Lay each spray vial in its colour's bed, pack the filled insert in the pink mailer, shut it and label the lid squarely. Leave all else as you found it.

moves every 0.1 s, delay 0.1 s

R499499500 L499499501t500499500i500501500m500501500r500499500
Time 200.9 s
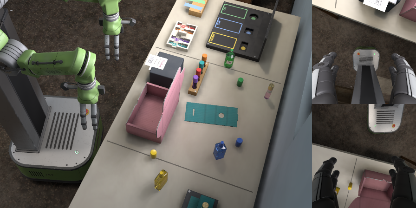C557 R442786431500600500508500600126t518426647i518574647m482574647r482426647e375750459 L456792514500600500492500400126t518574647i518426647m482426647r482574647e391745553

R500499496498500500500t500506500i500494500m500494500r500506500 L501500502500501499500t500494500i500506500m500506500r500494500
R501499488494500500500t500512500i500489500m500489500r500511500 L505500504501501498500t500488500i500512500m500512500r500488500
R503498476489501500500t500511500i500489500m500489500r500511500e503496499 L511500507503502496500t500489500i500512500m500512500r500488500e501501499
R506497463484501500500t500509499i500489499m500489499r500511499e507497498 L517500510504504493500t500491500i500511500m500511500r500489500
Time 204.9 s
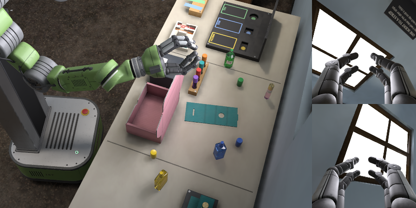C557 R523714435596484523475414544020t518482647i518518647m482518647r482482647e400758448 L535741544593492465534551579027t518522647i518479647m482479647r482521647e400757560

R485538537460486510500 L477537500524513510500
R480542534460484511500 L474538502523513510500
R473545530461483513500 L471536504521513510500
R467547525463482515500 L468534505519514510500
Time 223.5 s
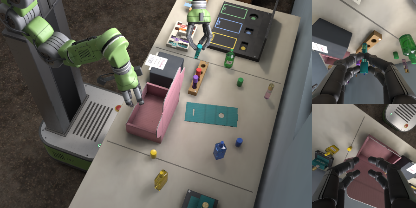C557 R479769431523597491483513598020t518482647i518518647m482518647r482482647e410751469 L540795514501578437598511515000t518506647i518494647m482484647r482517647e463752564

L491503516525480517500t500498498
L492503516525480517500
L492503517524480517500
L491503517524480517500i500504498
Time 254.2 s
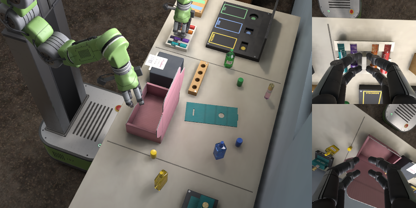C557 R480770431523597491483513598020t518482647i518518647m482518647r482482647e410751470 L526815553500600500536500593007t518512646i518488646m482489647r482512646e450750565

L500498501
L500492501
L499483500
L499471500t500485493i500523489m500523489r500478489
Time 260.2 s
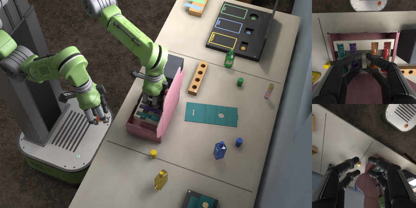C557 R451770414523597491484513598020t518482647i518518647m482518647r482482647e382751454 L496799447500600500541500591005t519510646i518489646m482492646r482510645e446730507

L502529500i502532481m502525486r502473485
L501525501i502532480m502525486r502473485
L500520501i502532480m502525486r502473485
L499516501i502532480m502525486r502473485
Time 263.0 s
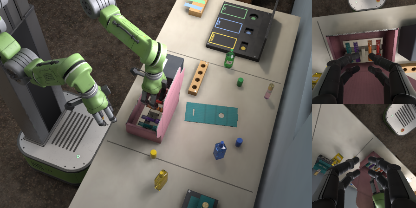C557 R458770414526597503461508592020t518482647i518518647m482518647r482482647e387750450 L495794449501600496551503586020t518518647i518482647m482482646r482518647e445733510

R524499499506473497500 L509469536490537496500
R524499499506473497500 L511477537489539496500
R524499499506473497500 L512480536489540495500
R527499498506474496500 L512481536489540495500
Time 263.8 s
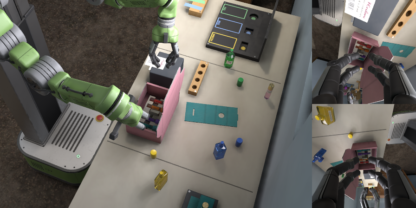C557 R481770411517591538409500541020t518482647i518518647m482518647r482482647e410739432 L505773477493593465600504491020t518518647i518482647m482482646r482518647e443738533

R533504489 L542496506493522497500
R524503491 L544501494497511499500
R516502494 L534502491499504499500
R508501497 L519501493
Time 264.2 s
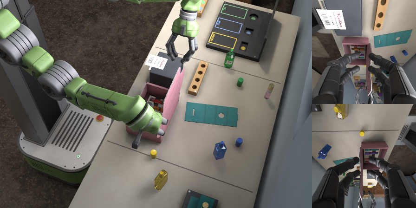C557 R495772407516591539407501536020t518482647i518518647m482518647r482482647e422736425 L521772479484590460593500463020t518518647i518482647m482482646r482518647e458732532

Re501478500
R498498501 L499499500
hold
R499499501500500500500
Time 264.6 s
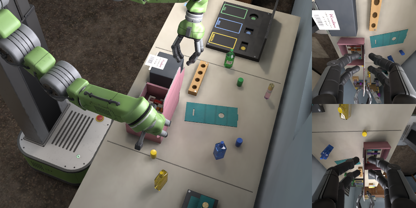C557 R496772406517591539407502536020t518482647i518518647m482518647r482482647e424735425 L524772477485590460593499463020t518518647i518482647m482482646r482518647e462730531

hold
hold
hold
hold
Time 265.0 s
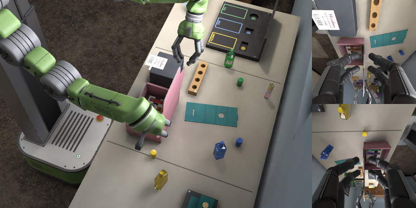C557 R496773406516591539407501536020t518482647i518518647m482518647r482482647e424735424 L524773477486590460593499464020t518518647i518482647m482482646r482518647e462730531

R497498501 L497499501
L497499501
hold
hold
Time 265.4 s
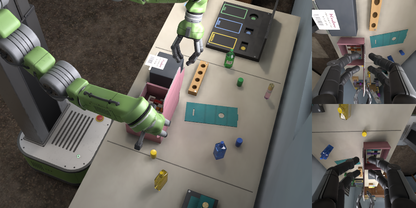C557 R496772406517591539407501536020t518482647i518518647m482518647r482482647e424735424 L524772477486590460593498464020t518518647i518482647m482482646r482518647e462731531

hold
R502507504500499501500 L499507497501500501500
R504515508501498501500 L498516494
R505523511 L497524490501500501500
R505526512 L496526489
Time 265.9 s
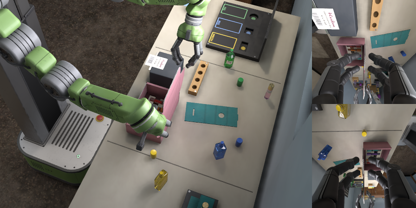C557 R497776407515591540406500535020t518482647i518518647m482518647r482482647e425736425 L523776476485591461593500464020t518518647i518482647m482482646r482518647e462731530

R504524512 L495524490
R502518510 L495518493
R499510506 L496510497
hold
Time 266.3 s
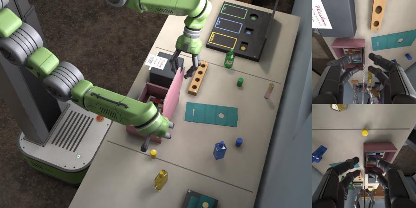C557 R499786412515590540406500535020t518482647i518518647m482518647r482482647e425740427 L522786471484591461593501464020t518518647i518482647m482482646r482518647e462735528

hold
hold
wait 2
Rt500505500i500495500m500495500r500505500 Lt500495500i500505500m500505500r500495500
hold
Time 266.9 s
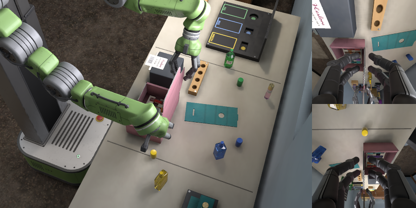C557 R499787412515590540406500535020t518482647i518518647m482518647r482483647e424740428 L522787471484591461593500464020t518518647i518482647m482482646r482518647e461736528

Rt500505500i500494500m500494500r500506500 Lt500495500i500505500r500494500
Rt500505500i500494500m500494500r500506500 Lt500495500i500505500m500505500r500494500
Rt500505500i500494500m500494500r500506500 Lt500495500i500505500m500505500r500494500
Rt500505500i500494500m500494500r500506500 Lt500495500i500505500m500505500r500494500
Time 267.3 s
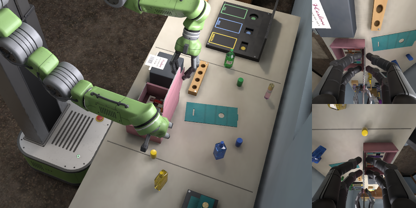C557 R499787412515590540406500535006t518489647i518511647m482511647r482489647e424740428 L522787471484591461593500464007t518511647i518488647m482488647r482511647e461736528

Rt500505500i500494500m500494500r500506500 Lt500495500i500505500m500505500r500494500
Rt500501500i500498499m500498499r500503499 Lt500495500i500505500m500505500
R499499501t500505498i500492496m500492496r500508496 Lt500499499i500502499m500502499r500497498
Rt500509495i500486492m500486492r500514492 Lt500495497i500509496m500508496r500491495
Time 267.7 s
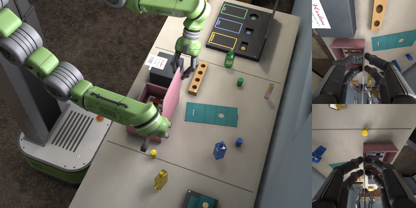C557 R499787412515590540406500535001t518492647i518508648m482508647r482492648e424740428 L522786471484591461593500464000t518507648i518491648m482491647r482508648e461735528

Rt500511494i500483491m500483491r500517491 Lt500491495i500515492m500514493r500485492
Lt500488494i500517491m500516492r500482491
R498498501500503500500 L498499501500498500500i500516492
R497498502500507500500 L497499501500493500500
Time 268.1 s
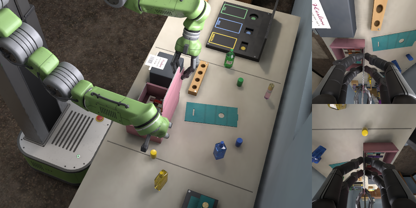C557 R499787412515590540406500535000t518493646i518507646m482507646r482493646e424740428 L522787471484591461593500464000t518507646i518493646m482492646r482506646e461736528

R494498503500514500500 L494499502500487500500r500484492
R492498505500521500500 L491499503500480500500
R490499507500526500500 L489499502500474500500
R490499508500529500500 L488499501500470500500
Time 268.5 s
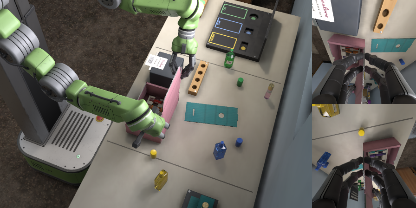C557 R497787413524591535417500556000t518493646i518506646m482507646r482493646e419745431 L520787472493591459599500485000t518507646i518493646m482492646r482506646e456739530

R491499509500531500500i500486493 L488499500500469500500
R493499509500531500500 L489499498500469500500
R495500510500531500500 L490500497500469500500
R496500511501532500500 L490500496500469500500
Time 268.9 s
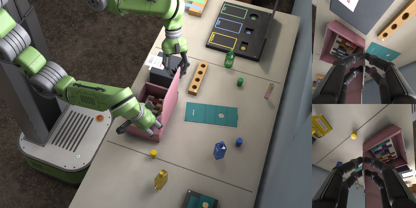C557 R494786416536591521448500586000t518492646i518506646m482507646r482493646e409753438 L516786471512591460596500529000t518507646i518493646m482492646r482506646e444745533

R497500512501532500500 L490500495500469500500
R497499512500531500500 L490499494500469499500
R498499512500531500500 L491499493500469499500
R500499512500531500500 L492500492499469500500
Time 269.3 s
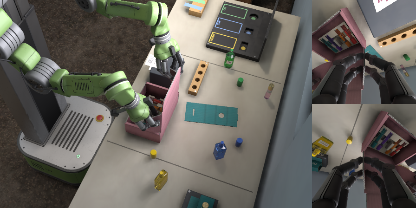C557 R493787419542591503491500600000t518492646i518506646m482507646r482493646e402757446 L513787470529591470573499568000t518507646i518493646m482492646r482506646e435747534

R501499512500531500500 L493500491499469500500
R502500512500531500500 L494500490500469500500
R503499511500530499500 L495499490500470500500
R504499510500528500500 L496499491500472500500
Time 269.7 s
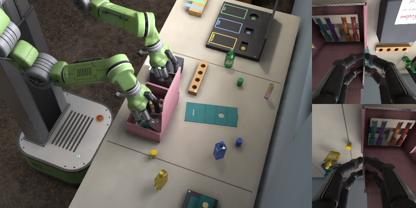C557 R494787423539591485536500593000t518492646i518506646m482507646r482493646e400758452 L511787466539591485537500593000t518507646i518493646m482492646r482506646e432746530

R504499508500524500500i500487494 L497499492500477500500
R503499506500517500500 L498500495500485500500
R501499505501510500500 L498500498500493500500
hold
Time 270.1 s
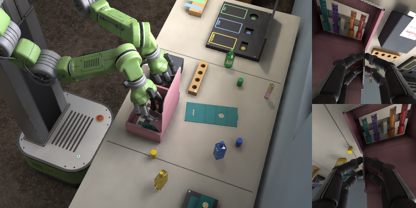C557 R495787425533591474562500578000t518492646i518506646m482507646r482493646e403757454 L510787464542591497509500600000t518507646i518493646m482492646r482506646e434743524

L499499500
L499499500
R500499501
hold
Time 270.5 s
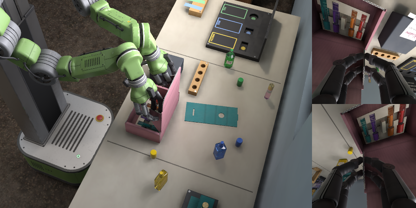C557 R495787426532591473564500577000t518492646i518506646m482507646r482493646e403756455 L510787464542591497508499600000t518507646i518493646m482492646r482506646e434743523

R499499500500497500500t500506497i500493497m500492496r500508496 L499499501500503500500t500494498i500508497m500508497r500492497
R498499499500491500500t500501500i500499500m500499500r500501500 L500499504500509500500t500501500i500501500m500501500r500499500
R496499497500483500500t500499500i500501500m500501500r500499500e495507496 L501499507499518500500i500499500m500499500r500501500e499501505
R494499494500475500500t500498500i500502500m500502500r500499500 L501500510499527500500t500501500i500498500m500498500r500501500
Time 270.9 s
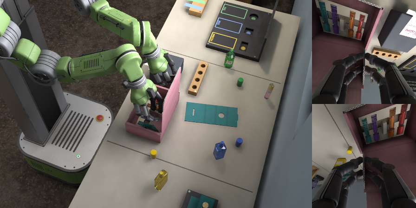C557 R495787425534591476557500582000t518491647i518507647m482508646r482492647e403757454 L511787464541591494517499599000t518508647i518492647m482492647r482507647e434743524

R494499491500469500500t500498499i500502499m500502499r500499499 L503500512500534500500t500501499i500498499m500498499r500501499
R496499489500465500500t500498500i500503500m500503500r500498500 L505499512500537500500t500502499i500497499m500497499r500502499
R497498488500463499500t500492499i500509500m500509500r500491499 L506497512500537500500t500509499i500492500m500492500r500510499
R498497487500463499500t500485500i500514501m500513501r500486500 L506492513500537500500t500509500i500492501
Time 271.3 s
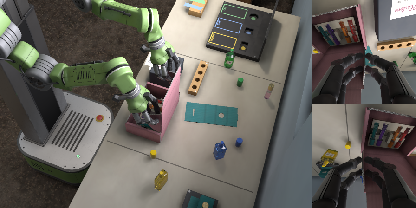C557 R493786422541591494515500599006t518488647i518510646m482510646r482489647e400759451 L512786468533591475561500580005t518511646i518490646m482489646r482510647e433745532

R493486489500470500500t500488500r500488500 L500478515500526500500t500506500r500507500
R484466492500484500500t500495500r500493500 L490460516500507500500e498496505
R475459498502501503500i500503500m500503500 L482455513500488500500i500498500
R470469505506518509500 L479463505500472500500m500499500
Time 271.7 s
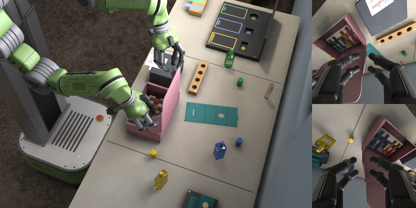C557 R490778418542591509481499598030t518476646i518522647m482522647r482477647e402756445 L511775474526591467579500561019t518518646i518483647m482483646r482518646e434744535

R468487508510526516500 L481475498501463501500
R469502506514526521500 L486481494500461503500
R474517503516523523500 L493485492498462507500
R481532503515520521500 L500487490496463512500
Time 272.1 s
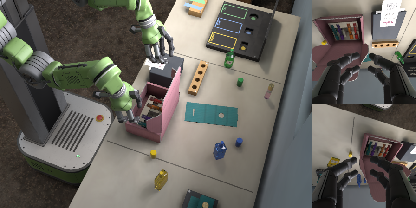C557 R476774420524596512516483597030t518477646i518523647m482523647r482477646e401749445 L504765474536592482539502592020t518518646i518482647m482482646r482518646e430740533

R491542503511514515500e503495496 L504488489494465516500e512484487
R502547503506507508500 L507489489492467519500e529470482
R508541503 L510490489490469522500e532464485
R507530503 L511491490489470523500
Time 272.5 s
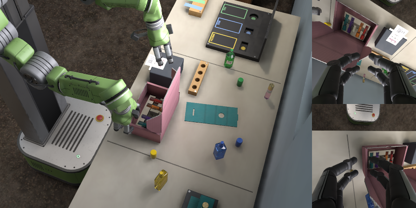C557 R474791421508597524535475590030t518477646i518523647m482523647r482477646e402746443 L506761468520597488489514598020t518518646i518482647m482482646r482518646e438730525

R504517502 L512493491488470523500
R502506502 L512492490487470523500
L512493490487471523500
L512494490487471523500e527488502
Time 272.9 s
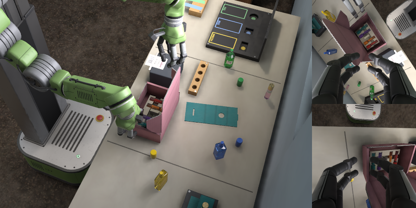C557 R476798422509597523535475590030t518477646i518523647m482523647r482477646e403750443 L511758463495597475444518581020t518518646i518482647m482482646r482518646e451716522

L512494491488471522500e524497503
L510494491488473521500e520502505
L508495493490478517500e514501506
L505496495493484512500e509503504
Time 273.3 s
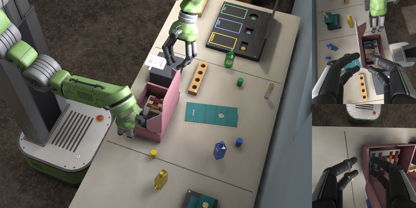C557 R476798422509597523535476590030t518477646i518523647m482523647r482477646e403750444 L515755458480587454413506549020t518518646i518482647m482482646r482518646e460713523

Re502499499 L502497497496490507500e505504502
L500499499498496503500
R499499500
hold
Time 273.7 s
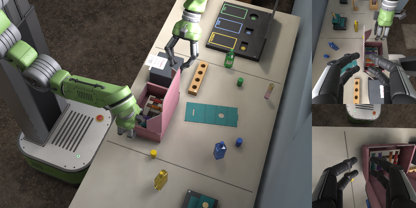C557 R476798422509597523535475590030t518477646i518523647m482523647r482477646e403750444 L516755457477582448408499538020t518518646i518482647m482482646r482518646e462714525

L499499501
hold
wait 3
R499508501499501500500 L496506497499499500500
R499516501 L494513493
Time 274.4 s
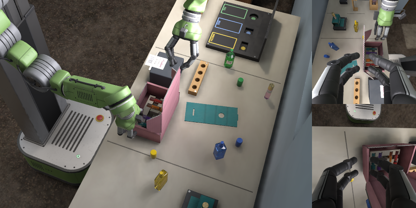C557 R476798422509597523535475590030t518477646i518523647m482523647r482477646e403750444 L517755457478582448408499539020t518518646i518482647m482482646r482518646e462714525

R498519502 L493520488
R499517501500501499500 L493522486500499499500
R499515501 L493520487
R499512501 L494516490
